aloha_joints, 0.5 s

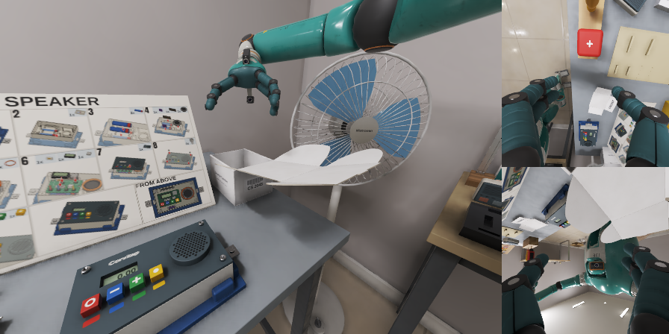R joints 80 68 -66 58 -37 115 -20, 434 -313 246, -51 65 -57, -78 -62 -1, 111, tips 0 -65 146, 12 64 147, -12 64 147. L joints 93 89 -70 96 -73 99 18, 434 390 275, -3 -2 -100, 98 -21 -2, 80, tips 0 49 145, 12 -48 147, -12 -48 147. Torso joints 482. Base. Head -46 22. Camera 173 -67 255, 64 -67 -37, -72 -69 0
[1.628, 1.550, -1.213, 1.672, -1.269, 1.723, 0.312, 0.63, 0.000, 0.049, 0.145, 0.012, -0.048, 0.147, -0.012, -0.048, 0.147, 1.389, 1.195, -1.154, 1.015, -0.643, 2.007, -0.345, 0.88, 0.000, -0.065, 0.146, 0.012, 0.064, 0.147, -0.012, 0.064, 0.147, 0.482, 0.000, 0.000, 0.000, -0.804, 0.383]

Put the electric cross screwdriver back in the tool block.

[1.652, 1.518, -1.199, 1.786, -1.241, 1.713, 0.465, 0.64, 0.000, 0.049, 0.146, 0.012, -0.049, 0.147, -0.012, -0.049, 0.147, 1.391, 1.199, -1.152, 1.021, -0.642, 2.006, -0.342, 0.88, 0.000, -0.065, 0.146, 0.012, 0.064, 0.147, -0.012, 0.064, 0.147, 0.481, 0.000, 0.000, 0.000, -0.803, 0.383]
